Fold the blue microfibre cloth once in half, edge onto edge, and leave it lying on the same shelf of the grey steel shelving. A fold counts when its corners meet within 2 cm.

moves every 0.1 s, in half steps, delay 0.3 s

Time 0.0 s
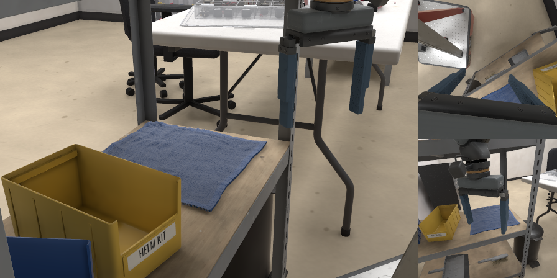C523 R543571439500600500409500458128e584403453

hold
R500504500
R498514501e500516503
R500530503e499530506
R500544503e496542505
R500552500e491550502
R500552500e491550502
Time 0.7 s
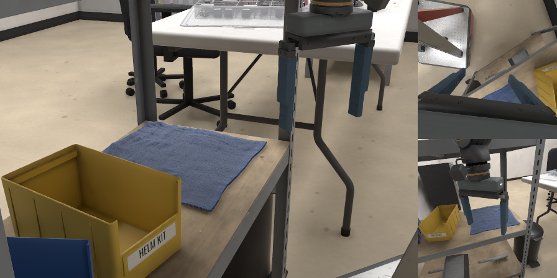C523 R543574439500600500409500458128e584405453

R500546500e495544504
R500540503e499540506
R498540504e499540508
R496540508e497542510
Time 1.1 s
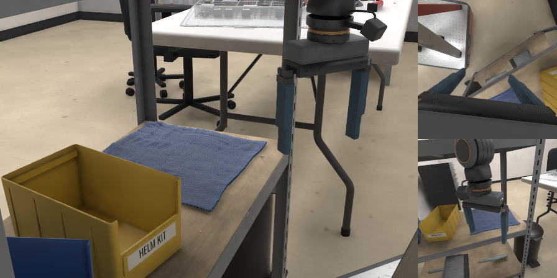C523 R543584440500600500409500458128e583415454

R496542511e496542511
R496542511e496542511
R496542511e496542511
R496534508e501536512
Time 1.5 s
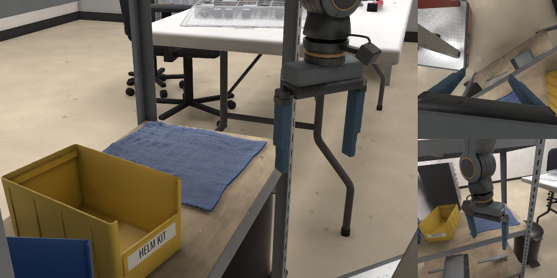C523 R542593441500600500409500458128e582423455

R499520506e507524510
hold
hold
hold
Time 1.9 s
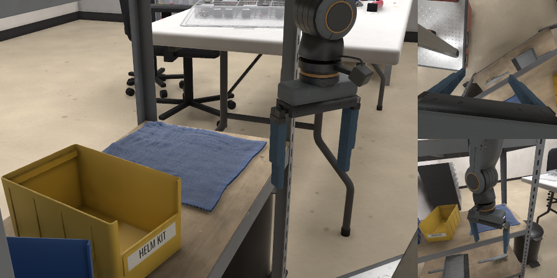C523 R541601443500600500409500458128e581432458

R498502501
hold
hold
hold
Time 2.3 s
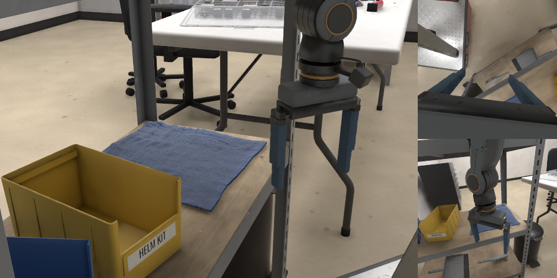C523 R541601443500600500409500458128e582433458

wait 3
R510500510494504499460
R519500523489510498460
R534500539483516497460
R543500548480518497500
R548498554478520497460
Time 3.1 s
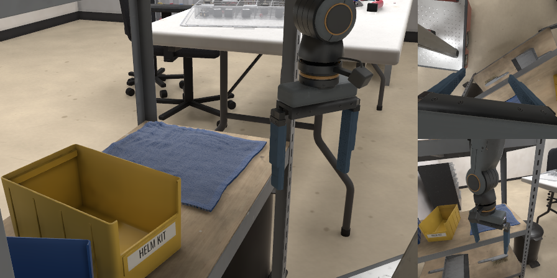C523 R542601444500600499409499459128e582433459

R545498554475522496460
R543498558474524499460
R542500564476524501470
R541502572478524507500
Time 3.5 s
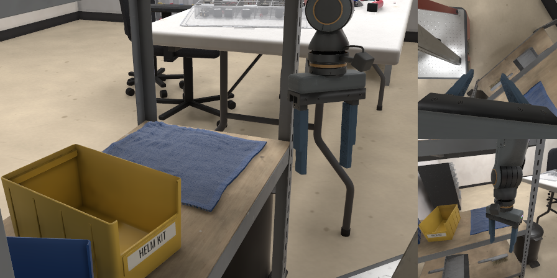C523 R550601453501599485404497471073e582430471

R535504578478526511500
R531504582481526514500
R527506587483526517500
R519506590483528517500
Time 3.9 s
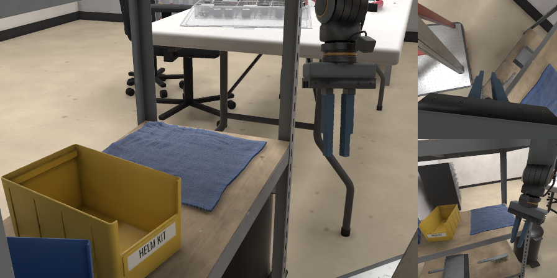C523 R558601467496594467401492490022e582430489

R512504593483528515500
R498504598484528512500
R482504603486530508500
R468504605486532505500
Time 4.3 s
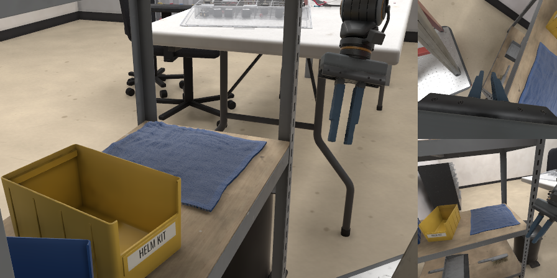C523 R564602485478588457402481511022e584434515

R462502603485532503500
R447502594486530501500
R428502585487530499500
R416502574489530498500
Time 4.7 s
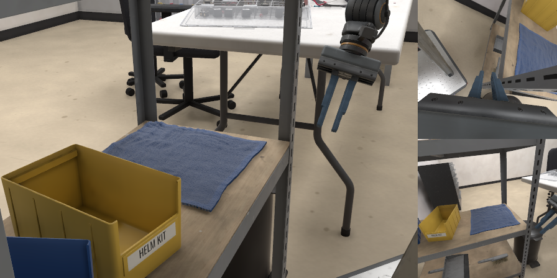C523 R561603507463580454409478534022e592440536

R408500568488530497500
R401500558489530496500
R397500549489528496500
R394502541489528496500
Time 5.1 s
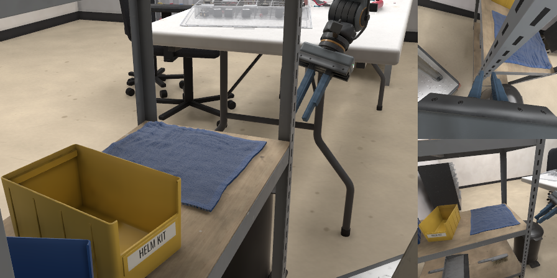C523 R547603525453576455419483555022e594445544

R390500536491528494500
R388500530491526494500
R386500527489526496500
R387502526489526496500
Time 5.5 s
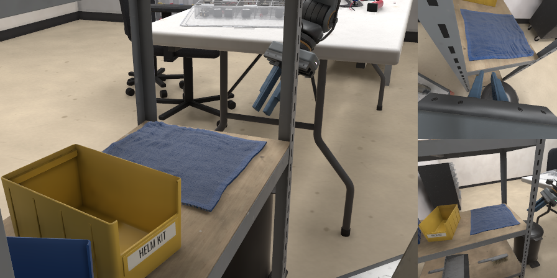C523 R525603535447574458431492572022e588450543

R388500523489524496500
R394500518490524497500
R403500517490522497500
R422500515493518498500
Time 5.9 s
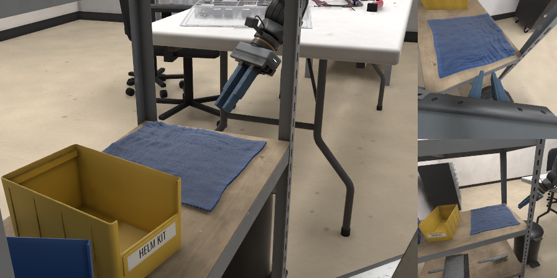C523 R502604541444574462445501584022e580456539

R446502510496512498500
R469500505
R488500501498502501500
R498498501
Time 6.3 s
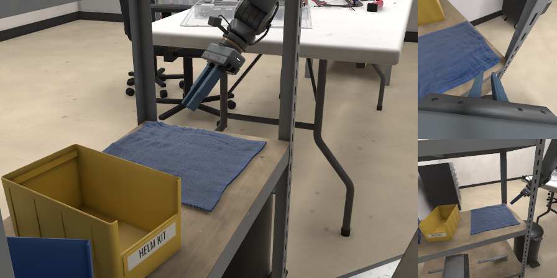C523 R483604544441573465457508590022e573464536

hold
hold
hold
hold
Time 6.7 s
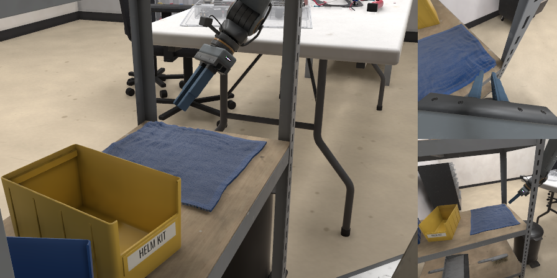C523 R478604545440573466461510591022e572466536

hold
R500498500e502498499
Re503498498
Re503500498
Re503500498
Re503502498
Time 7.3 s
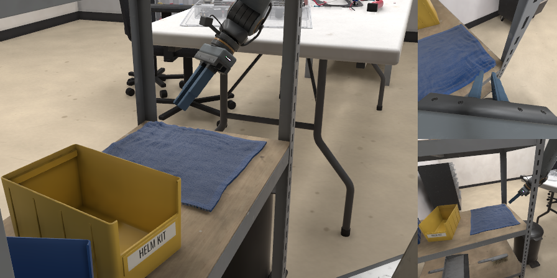C523 R478604545440573467461510592022e572465536

Re505502496
Re505502496
Re505502496
R502498499500500500500e506502495
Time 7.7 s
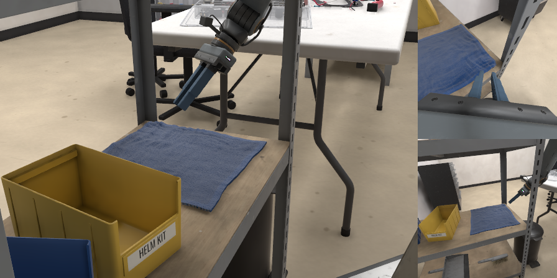C523 R478604545440573467461510592022e573466536

Re508504497
Re508504497
Re508506497
Re509506496
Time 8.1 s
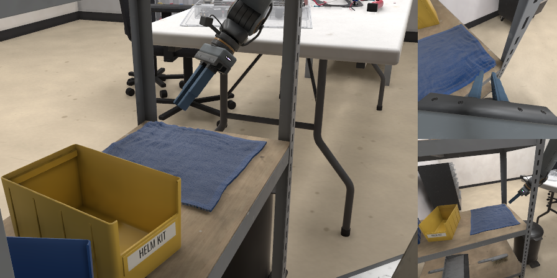C523 R478603545440573467461510592022e574466535

Re509508496
Re511508494
Re511510494
Re511510494
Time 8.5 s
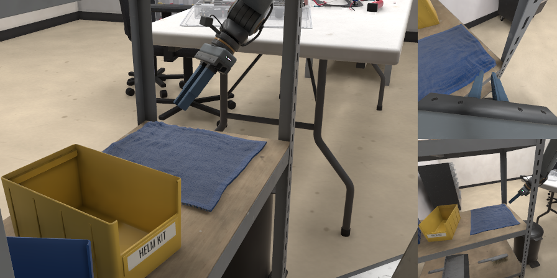C523 R478603545440573467461509592022e576468535

Re511510494
Re512510493
R499500498e512512493
Re512512493
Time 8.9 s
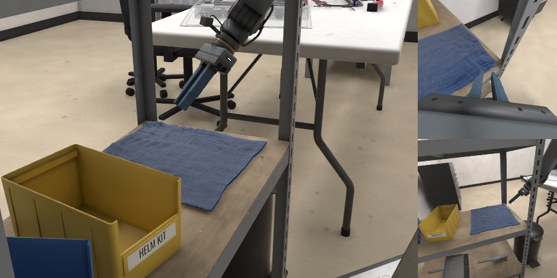C523 R478603545440573467461510592022e578470534

Re514512495
Re514514495
Re515514494
Re515516494
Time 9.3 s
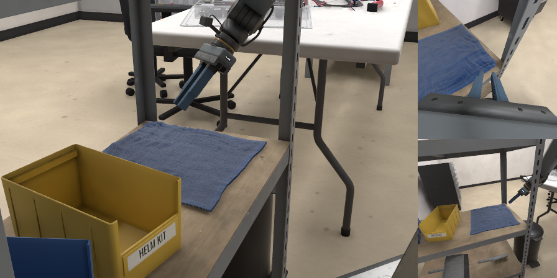C523 R478603545440573467461510592022e581472533

Re515516494
Re515516494
Re515516494
Re515518494
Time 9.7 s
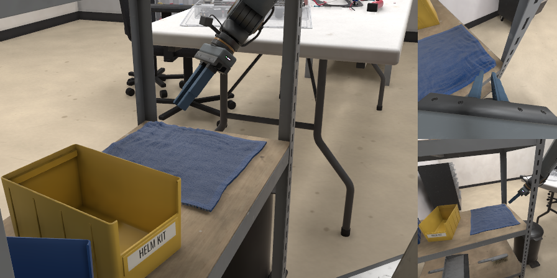C523 R478603545440573467461510592022e584475532

R500500500e516518495
Re518520494
Re518520494
R500500500e518520494
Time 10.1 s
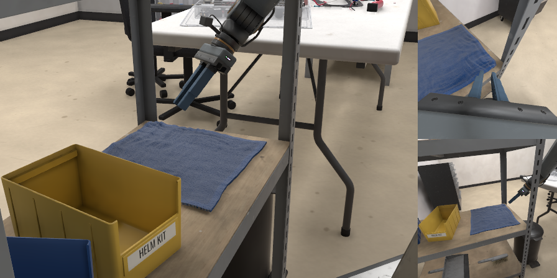C523 R478603545440573467461510592022e587478531

Re518522494
Re518524494
Re518524494
Re518524494
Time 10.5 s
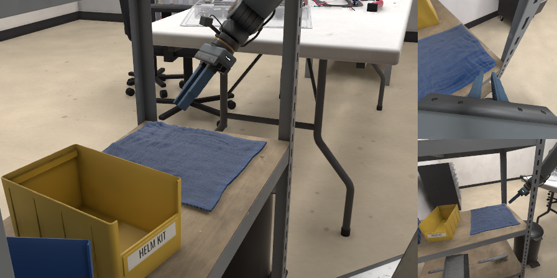C523 R478603545440573467461509592022e591482529

R500500500e518524494
Re516526495
Re518526494
Re518528494
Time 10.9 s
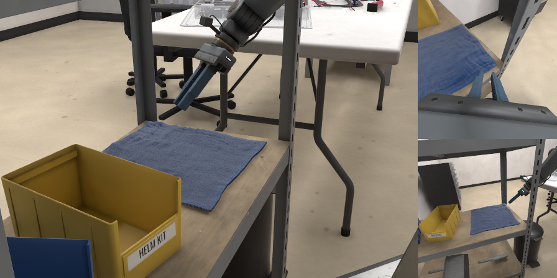C523 R478603545440573467461510592022e595487528

R500500500e518528494
Re516528495
Re516528495
Re516528495
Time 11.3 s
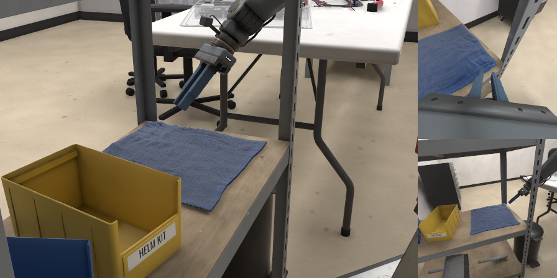C523 R478603545440573467461510592022e599493527

Re515526497
Re510522497
Re510520497
R500502500e509518498
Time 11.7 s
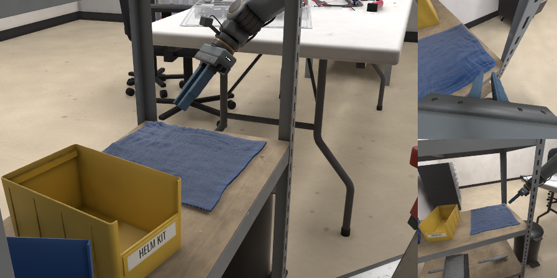C523 R478603545440573467461509592022e602499526

Re507518500
Re507516500
Re506514498
Re504512499
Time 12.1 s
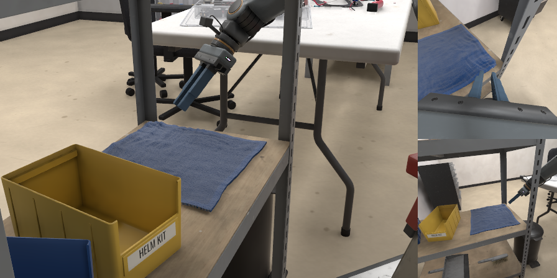C523 R478604545440573467461510592022e605503526

hold
Re503508500
hold
hold
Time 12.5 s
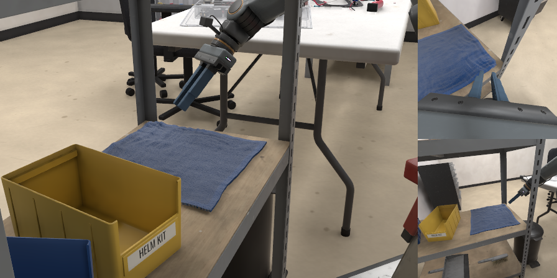C523 R478604545440573467461510592022e606506526

hold
hold
R483508497505506496500
R466514495508512494500
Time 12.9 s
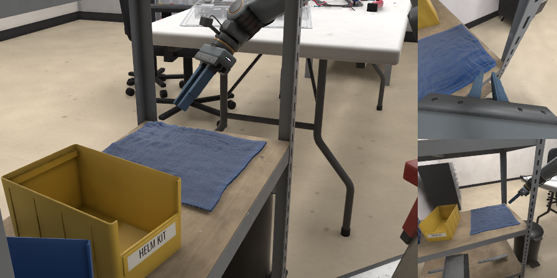C523 R478603545440573467461510592022e606507525

R453520490511516492500
R448522491512518489500
R453520490512518489500
R465514493510514493500
R480506497
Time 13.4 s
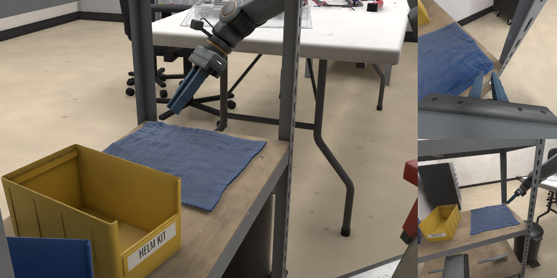C523 R472606544441576475468506595022e603508524

hold
R500500500
hold
hold
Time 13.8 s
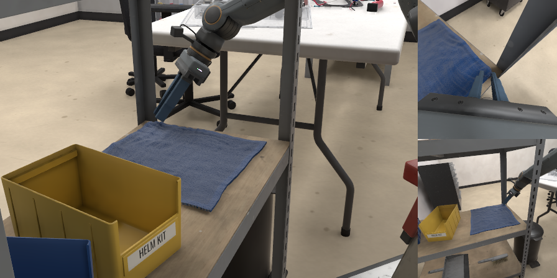C523 R464609542443581485477502597022e598510522

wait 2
R500502500502502499500
R502506499
R502508499
R500510500
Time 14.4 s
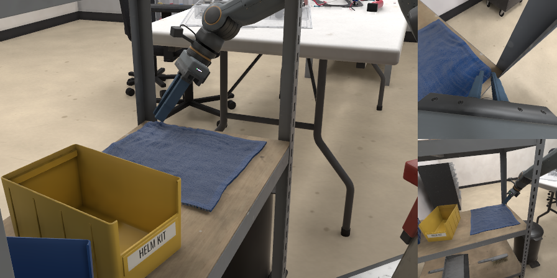C523 R464609542443581485477502597022e598510522

R500510500
R500512500
R500510500
R500510500
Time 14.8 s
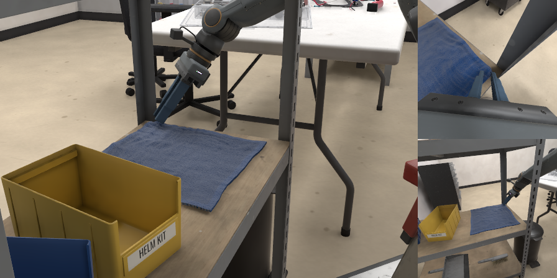C523 R464610542443581486478501598022e597510522

R500510500
R500512500
R500500500
hold
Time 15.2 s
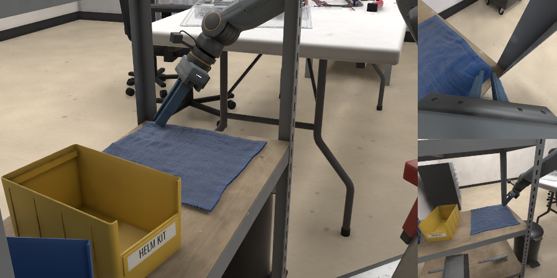C523 R464613542443581486478501598022e596511522

hold
hold
hold
hold
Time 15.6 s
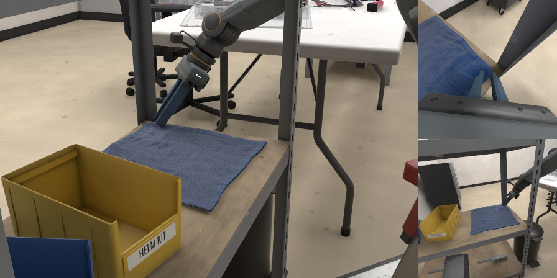C523 R464613542443581486478501598022e596511522

hold
R500502500
R500504500500500500478
hold
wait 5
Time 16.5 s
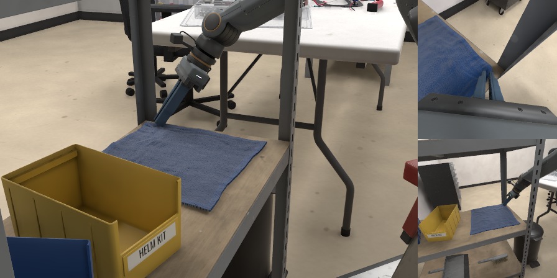C523 R464613542443581486478501598002e596511522

hold
R514498512
R529494526
R538494534
R539496536
R542496536
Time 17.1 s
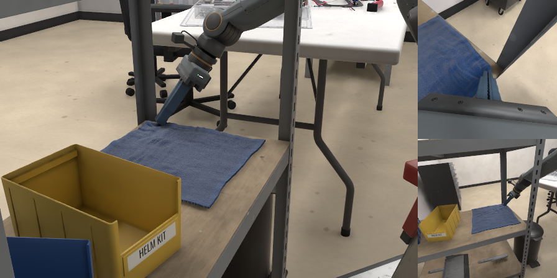C523 R466613543443581486478501598002e597510523

R543496538
R539496536
R532498533
R527494527
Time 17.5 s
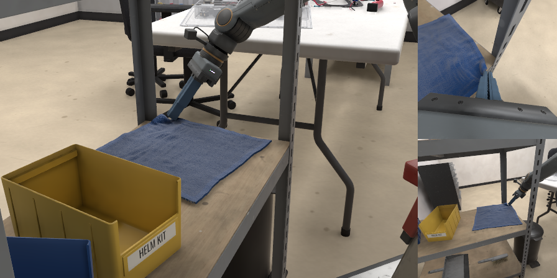C523 R473612550443581486478501598002e601509524

R518494521
hold
R499500498
hold
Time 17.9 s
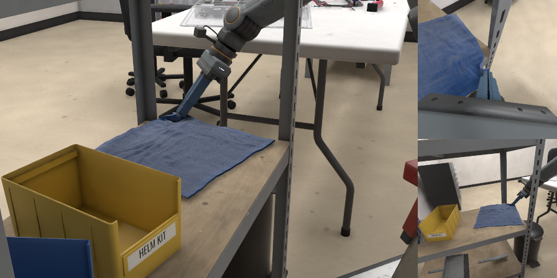C523 R478612556443581486478501598002e604508525

R498500497
hold
R499500498
hold
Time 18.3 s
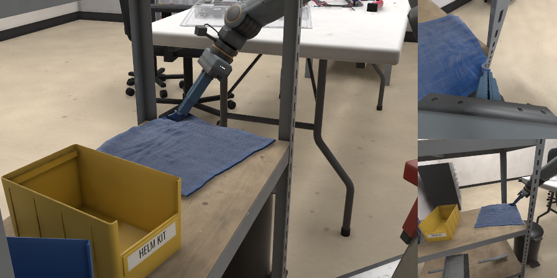C523 R479612556443581486478501598002e605507525

R501500502
hold
R503490498500494500500
R505476494498486501500
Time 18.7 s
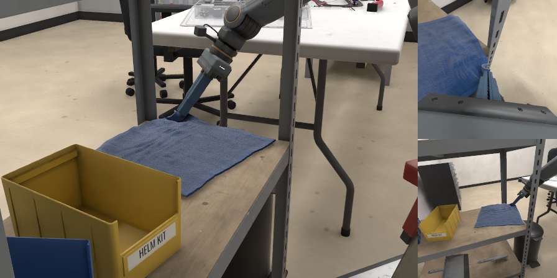C523 R478612556443581486478501598002e605507525

R510462490498476501500
R515452484498468501500
R522450479501462502500
R525450477501460502500
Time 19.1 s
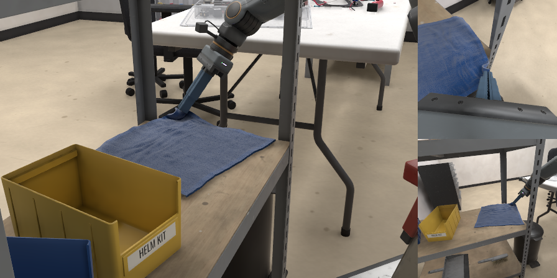C523 R479609555444581482472502596002e606507525

R525454474501460502500
R527458473500460500500
R529466471498460501500
R530468470498460501500
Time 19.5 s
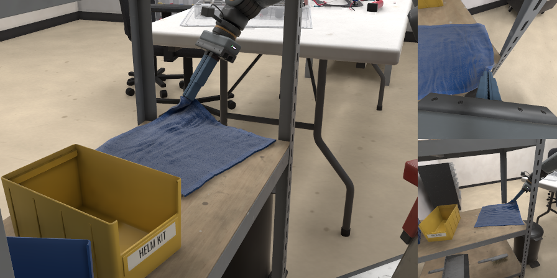C523 R484598551450580469447500585002e608507526

R533470468500460503500
R537472466501460502500
R543478461498460501500
R550486453498460501500
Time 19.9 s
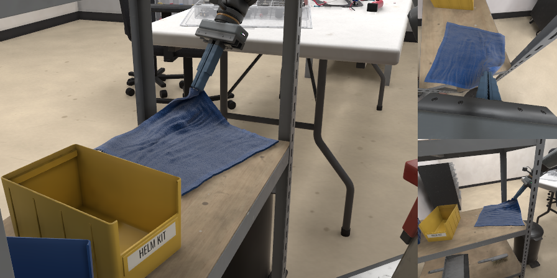C523 R490591545460580456426499567002e608507527

R556492448498460501500
R560494446500462500500
R560496446500462500500
R558498447498462501500
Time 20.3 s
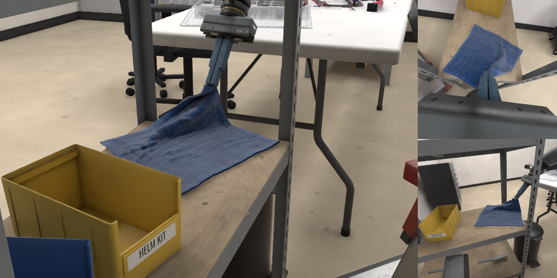C523 R500587536472580446410498543001e609506526

R550500456498466501500
R538498467498474501500
R523500481500484500500
hold
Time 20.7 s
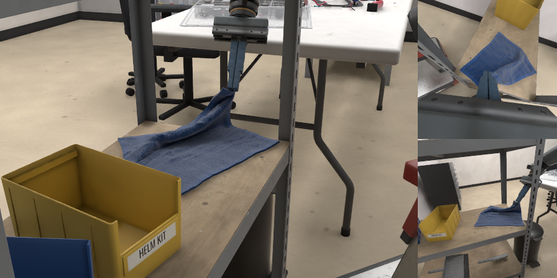C523 R512586525487579441402497517001e613504522

R502500499499498498500
hold
hold
R506506495500496500500
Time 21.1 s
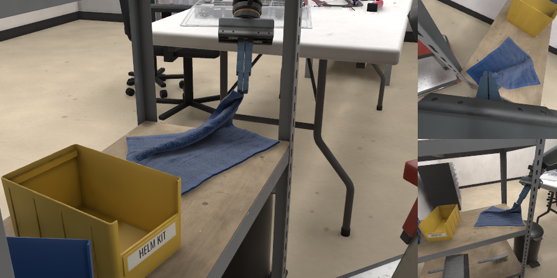C523 R516586522492579440400496508001e614504521

R517518490497488500500
R527530483496482501500
R535540479496478501500
R536542478497478500500
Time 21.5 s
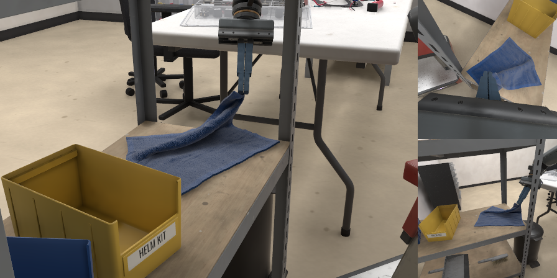C523 R517587521494579439400497506001e614504521

R530546480496480498500
R524546485497484500500
R517542490497486500500
R514538492497488500500
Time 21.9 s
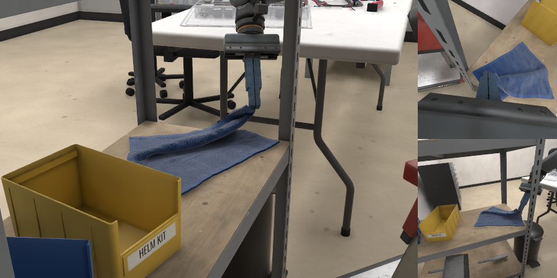C523 R524596517503577437400497491001e613504521

R510536493497492500500
R508532494500494500500
R506530495500494500500
R505522496499494498500
